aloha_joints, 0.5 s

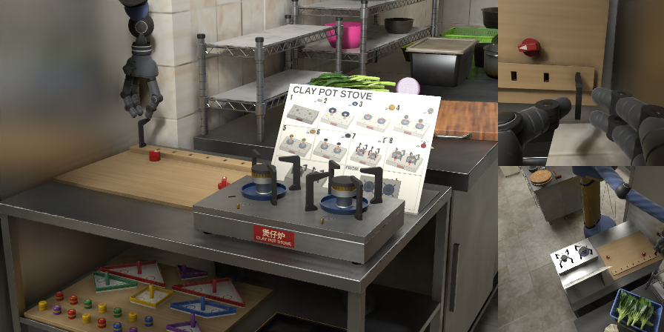R joints 83 31 -105 39 -71 12 41, 995 -486 920, 2 4 -100, 50 86 5, 22, tips 0 -23 177, 15 22 178, -15 22 178. Torso joints 864. Base. Camera -1323 -909 1450, 96 4 -29, 4 -100 -2
[1.446, 0.537, -1.830, 0.673, -1.247, 0.216, 0.709, 0.15, 0.000, -0.023, 0.177, 0.015, 0.022, 0.178, -0.015, 0.022, 0.178, 0.864, 0.000, 0.000, 0.000]

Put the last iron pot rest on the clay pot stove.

[1.427, 0.527, -1.834, 0.648, -1.232, 0.223, 0.690, 0.08, 0.000, -0.018, 0.177, 0.015, 0.016, 0.178, -0.015, 0.017, 0.178, 0.864, 0.000, 0.000, -0.001]
